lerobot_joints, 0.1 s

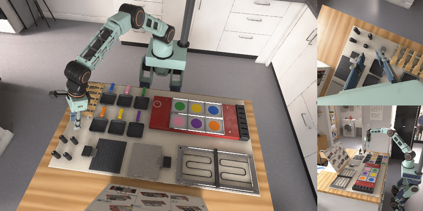R joints 27 46 8 57 -18 60 35, 670 -326 153, 22 -27 -94, -78 -63 0, 42. Torso joints 353. Base. Camera 1036 79 892, -57 -5 -82, -13 99 4
{"j1.pos": 27.2, "j2.pos": 45.7, "j3.pos": 7.9, "j4.pos": 56.9, "j5.pos": -17.7, "j6.pos": 60.5, "j7.pos": 35.1, "grip.pos": 30, "t1.pos": 353.4, "forward.pos": 0.0, "left.pos": 0.0, "turn_left.pos": 0.0}

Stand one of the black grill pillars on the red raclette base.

{"j1.pos": 23.8, "j2.pos": 53.8, "j3.pos": 4.1, "j4.pos": 46.7, "j5.pos": -19.5, "j6.pos": 61.0, "j7.pos": 42.2, "grip.pos": 30, "t1.pos": 353.5, "forward.pos": -0.1, "left.pos": -0.2, "turn_left.pos": 0.0}
